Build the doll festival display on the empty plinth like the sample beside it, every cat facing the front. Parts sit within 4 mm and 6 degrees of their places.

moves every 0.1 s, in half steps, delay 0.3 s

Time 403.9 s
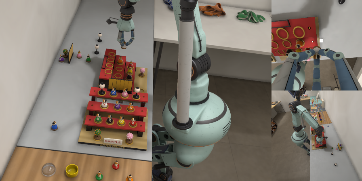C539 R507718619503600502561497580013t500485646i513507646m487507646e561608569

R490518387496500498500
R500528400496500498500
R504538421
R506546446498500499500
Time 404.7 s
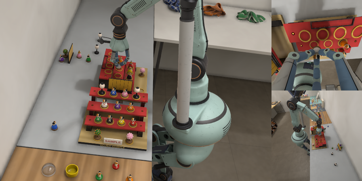C539 R503726578505600501560496580013t500485646i513507646m487507646e563606562

R500504500
hold
hold
hold
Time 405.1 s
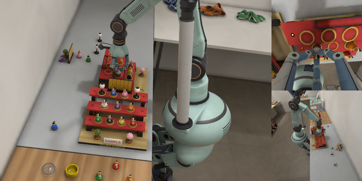C539 R503730577505600500560497580013t500485646i513507646m487507646e561607563

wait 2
R500506500500498500500
R499512502
R497512501500498500500
R500508500500498500500
R503508499
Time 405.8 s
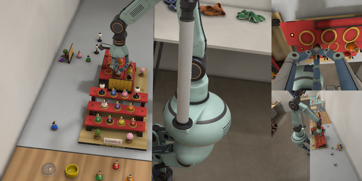C539 R503732577505600500560497580013t500485646i513507646m487507646e559607563

R504508500
R503508499
R500506500
R500504500
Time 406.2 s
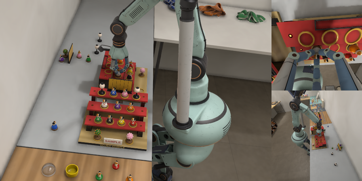C539 R503733577505600500559497581013t500485646i513507646m487507646e559608563

hold
hold
Rt500509495i491493494m510493494
Rt500503498i497498498m503498498
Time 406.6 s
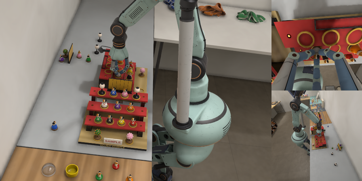C539 R503734577505600500559497581013t500485646i513507646m487507646e558608563

Rt500499500i501501500m499501500
Rt500497500i502502500m497502500
Rt500496500i503502500m497502500
hold
Ri502501500m497501500
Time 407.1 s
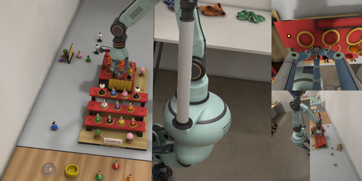C539 R503734577505600500559497581017t500484646i514508646m486508646e558608563

Ri502501500m498501500
R500498500t500499501i502501501
R500490500
R500476500t500499501
R498458499498498499500
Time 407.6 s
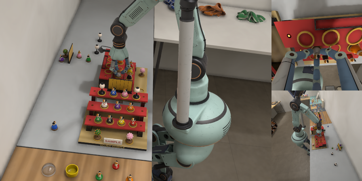C539 R503734577505600500559497581024t500480646i517510646m482510646e558608563

R492446492498492499500
R472448468499476502500
R452458444497456501500
R432472425497440501500
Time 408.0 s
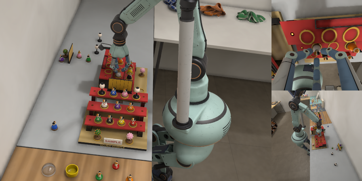C539 R503728577505600500558497582026t500479647i519510647m482510646e563606562

R424484415495432502500
R420490409495428502500
R421494407497428503500
R420502404497428503500
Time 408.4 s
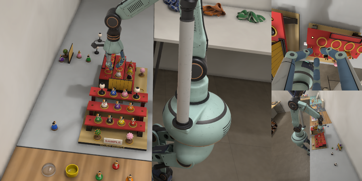C539 R492719564504600501526498597026t500479647i519510647m482510646e559607560

R421514407495428502500
R422528407495430502500
R424540408497430503500
R424544408497430503500
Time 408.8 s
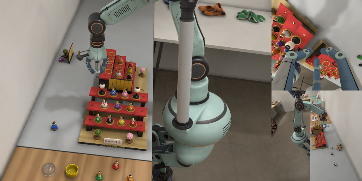C539 R474719544503600501472500596026t500479647i519510647m482510646e544613554

R426544409497432503500
R425546406497430503500
R427546407497432503500
R434544417498438504500
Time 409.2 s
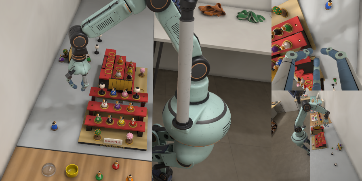C539 R458727524502600500428501569026t500479647i519510647m482510646e528625544

R442542427498446504500
R457542444498458504500
R470542463498472504500
R484536482497486501500
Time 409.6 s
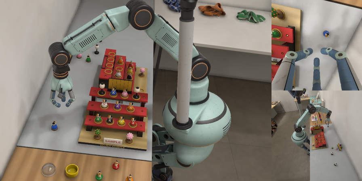C539 R443736504501600501404501527026t500479647i519510647m482510646e515640533

R493528495
R498520499499498502500
R498510499
R500504500500500500500
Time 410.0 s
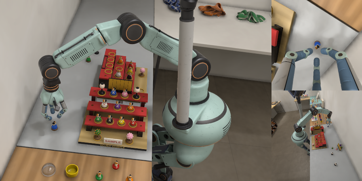C539 R437744497501600500400501509026t500479647i519510647m482510646e511648529

hold
hold
Rt500496500i503502500m496503501
hold
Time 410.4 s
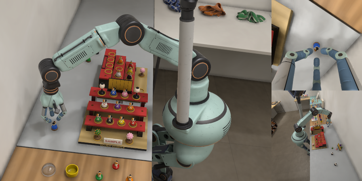C539 R437746497500600500400500508026t500479647i519510647m482510646e510649529

Ri503502500m497502500
hold
R500502500
R500510500
R500518500
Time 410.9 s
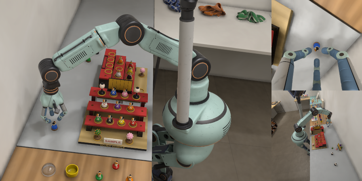C539 R437746497500600500400500508034t500475647i522512647m479512647e510649529

R499530502
R501536503
R502532501500498500500
R501522498
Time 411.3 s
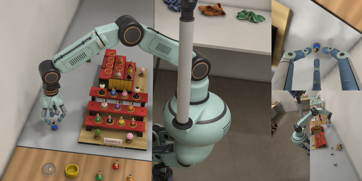C539 R437750497500600500400500508034t500475647i522513647m479513646e509650528

R500516500
R500510500
hold
R500502500
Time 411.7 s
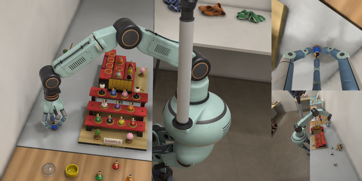C539 R437755497500600500400500507034t500475647i522513647m479513646e508653528

hold
hold
hold
Rt500512500i489494500m510494500
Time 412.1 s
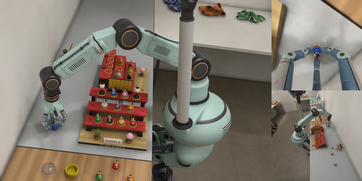C539 R437756497500600500400500507034t500475647i522513647m479513646e508653528

hold
Rt500506499i495497499m505497499
Rt500505497i493496496m506496497
Rt500509495i488493492m512493493
Rt500513494i483490491m516491491
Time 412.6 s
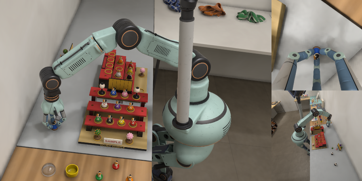C539 R437756497500600500400500507018t500484647i515509648m485509647e508653528

R500494500500502500500i485491491
R500484500i485491492
R504468506500506500500m516492491
R511454516500514500500
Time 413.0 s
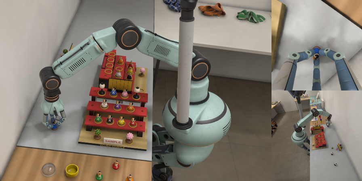C539 R437756497500600500400500508014t500486646i513508646m486507646e508653528

R519442532501528498500
R531432550501546498500
R538436564501558498500
R544444574501568498500
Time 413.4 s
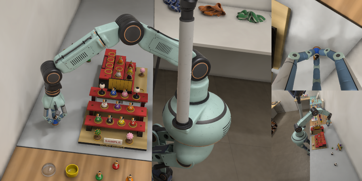C539 R439746501500600500402500520014t500486646i513508646m486508646e512646531

R545458576501570498500
R546466579502572496500
R546472579503572497500
R548474580503572497500
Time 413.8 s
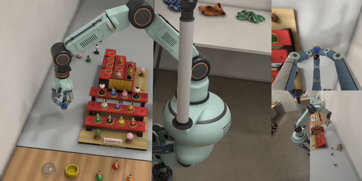C539 R449734516500600499422501563013t500486646i513507646m486507646e521631541

R546472579503572497500
R547472577503572497500
R547474577503574497500
R546474579503572497500
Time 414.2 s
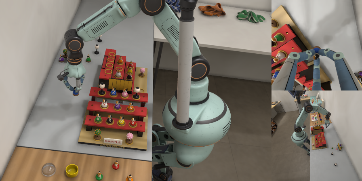C539 R458729531502600500460501591013t500486646i513507646m486507646e529624548

R546474579503572497500
R546474579503572497500
R547476577503572497500
R546480579503572497500
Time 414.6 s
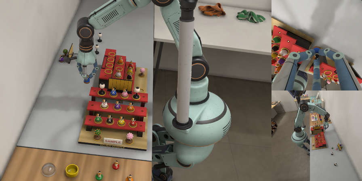C539 R470722551503600500520500598013t500486646i513507646m486507646e542615557

R545484576505572498500
R545484578505572498500
R544486574505568498500
R540490568503562497500
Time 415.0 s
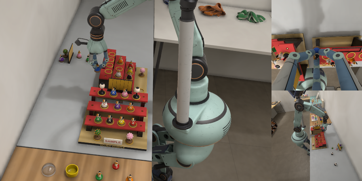C539 R480718568504600499568498573013t500486646i513507646m486507646e551610561

R534498556503552497500
R527512544503540497500
R517524527503524499500
R508526512503512499500
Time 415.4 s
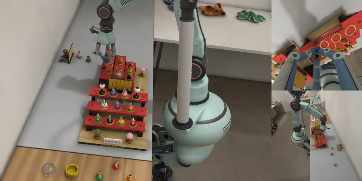C539 R488716581505600499592496538013t500486646i513507646m486507646e557609563

R503520503
R499512502
hold
R500502500
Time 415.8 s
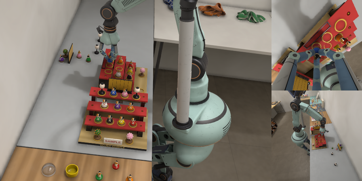C539 R491720586506600500597495522013t500486646i513507646m486507646e557609565

hold
hold
hold
Ri486493492m516492491
hold
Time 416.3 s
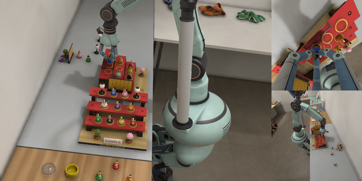C539 R491722586506600500597494522013t500486646i513507646m487508646e556609565

hold
R500502500498496504500
R499506502498494506500
R499506502497492503500
R500506500497492503500
R500508500498492504500
R502508501498494504500
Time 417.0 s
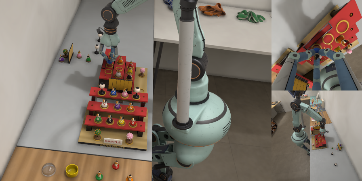C539 R491722587503600499597497525013t500486646i513507646m487508646e556609565

R503508499
R503508497
R501508498
R498506499
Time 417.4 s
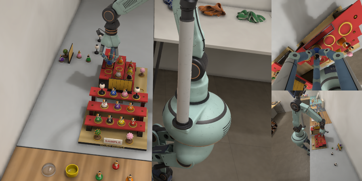C539 R491724587501600498595500530013t500486646i513507646m487508646e556609565

hold
hold
hold
Rt500505498i493496497m509496496
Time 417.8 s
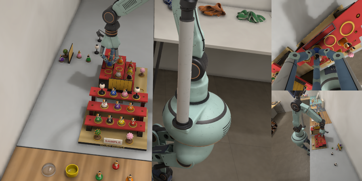C539 R491725586501600498595500530013t500486646i513507646m487508646e555609566

Rt500501500i499500500m501500500
Rt500498500i502501500m498501500
Rt500496500i503502500m496502500
R500502500
hold
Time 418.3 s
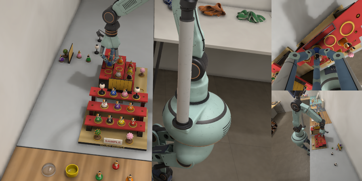C539 R491725586501600498595500530016t500485646i514508647m485509646e555609566

Rt500497500i502501500
hold
R500494500t500498500
R500484500
R500472500t500499500i501500500m499501500
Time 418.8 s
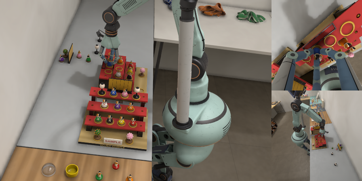C539 R491726586501600498595500530024t500480646i517510646m482510646e555609566

R500460500
R500462500
R500480500
R500498500
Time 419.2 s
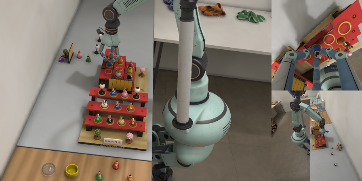C539 R491720586501600498595500530026t500479646i518510646m482511646e558608564

R500504500
R500504500
hold
R500502500
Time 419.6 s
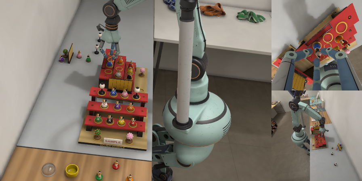C539 R491718586501600498595500530027t500479646i518510646m481511646e560608564

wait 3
B500499501
B500496504
B501492507
B503488511
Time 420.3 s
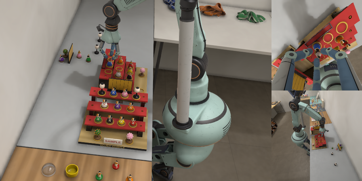C539 R491718586501600498595500530027t500479646i518510646m481511646e559608564

B504484516
B505480520
B506477523
B507474526
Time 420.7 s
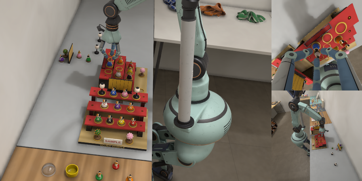C539 R492718587501600498595499533027t500479646i518510646m481511646e561608568

B507471529
B508468531
B508466533
B509465535
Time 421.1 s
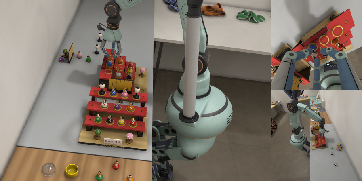C539 R493718591502600498592499540027t500479646i518510646m481511646e563608577

B509464536
B510463537
B510462537
B510462537
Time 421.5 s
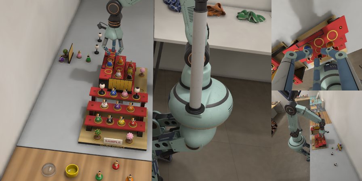C539 R494718596502600498588500547027t500479646i518510646m481511646e565608587

B510462537
B509464536
B509465535
B509467533
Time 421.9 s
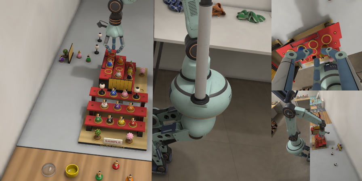C539 R495718603502600498581499558027t500479646i518510646m481511646e566608605

B508469531
B507472528
B506475525
B505478522
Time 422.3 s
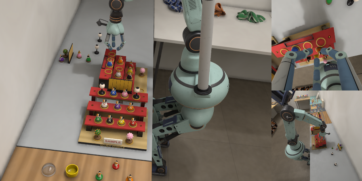C539 R495718609502600498575500566027t500479646i518510646m481511646e566608618

B504481519
B504484515
B503488511
B502493507
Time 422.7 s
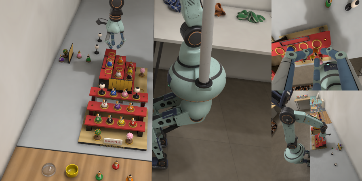C539 R495718612502600498570500571027t500479646i518510646m481511646e565608624

B501497504
hold
hold
hold
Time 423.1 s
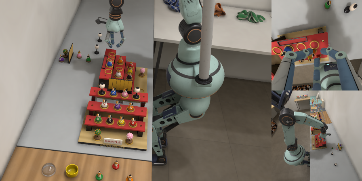C539 R494718614502600498567500574027t500479646i518510646m481511646e564608629

R494498504500494500500t500496500i504502500m497502500
R486496507500486500500
R477498514499476502500i503502500
R467506521499466502500
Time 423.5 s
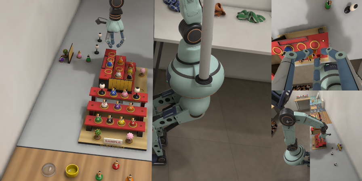C539 R494718614502600499567500574027t500479646i519510646m481511646e564608629

R455514528499454502500
R445520531499444502500
R437524536499434502500
R432528540499430502500
